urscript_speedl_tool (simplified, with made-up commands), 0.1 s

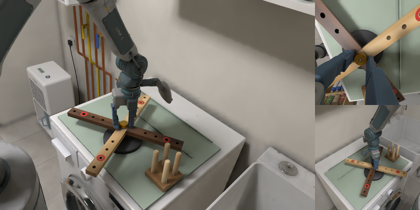R -40 626 703, 0 100 0, 96 0 28, 37. Camera 716, 6 60 80, 99 -10 0

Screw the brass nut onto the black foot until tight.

speedl(in_tool([0.015, -0.011, 0.000, 0.03, 0.02, -1.01]), a=5)
rq_move(150)
